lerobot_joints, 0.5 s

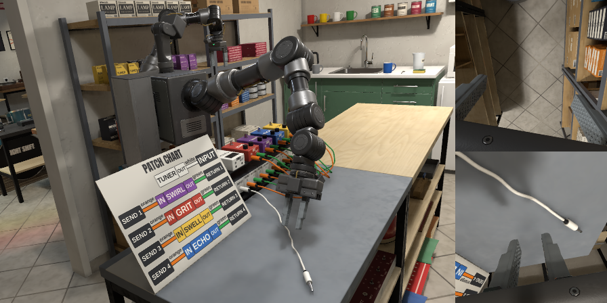R joints -37 121 -88 93 4 19 -102, -70 -809 89, -50 -16 -85, 31 -95 0, 28. L joints 148 18 -137 79 -84 56 130, 528 285 405, 0 0 -100, 0 100 0, 110. Torso joints 712. Base. Camera -680 -1401 576, 55 77 -31, 79 -60 -9
{"right_j1.pos": -36.9, "right_j2.pos": 121.3, "right_j3.pos": -87.5, "right_j4.pos": 92.6, "right_j5.pos": 4.1, "right_j6.pos": 19.1, "right_j7.pos": -102.4, "right_grip.pos": 26, "left_j1.pos": 147.6, "left_j2.pos": 17.9, "left_j3.pos": -137.2, "left_j4.pos": 78.9, "left_j5.pos": -84.0, "left_j6.pos": 56.1, "left_j7.pos": 130.1, "left_grip.pos": 100, "t1.pos": 711.5, "forward.pos": 0.0, "left.pos": 0.0, "turn_left.pos": 0.0}

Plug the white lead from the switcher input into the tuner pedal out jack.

{"right_j1.pos": -35.1, "right_j2.pos": 109.7, "right_j3.pos": -98.8, "right_j4.pos": 81.0, "right_j5.pos": 20.7, "right_j6.pos": 3.7, "right_j7.pos": -127.3, "right_grip.pos": 25, "left_j1.pos": 147.5, "left_j2.pos": 17.9, "left_j3.pos": -137.4, "left_j4.pos": 78.7, "left_j5.pos": -83.9, "left_j6.pos": 56.2, "left_j7.pos": 130.0, "left_grip.pos": 100, "t1.pos": 711.5, "forward.pos": -0.1, "left.pos": 0.0, "turn_left.pos": 0.0}
